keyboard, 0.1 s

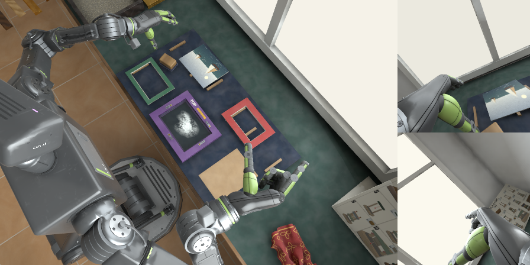R 155 561 127, 36 5 93, 93 -11 -36, 72, tips 15 -12 123, 15 106 124, 6 44 74, -10 40 66, -22 39 59. L -134 864 664, 42 90 11, -65 38 -66, 96, tips 15 12 123, 21 -106 124, 4 -106 125, -13 -107 122, -28 -104 102. Base. Camera 1042, -1 95 31, 100 1 0

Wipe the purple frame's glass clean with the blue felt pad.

R> x1 L> a1 f5 s6 k2 q1 j1
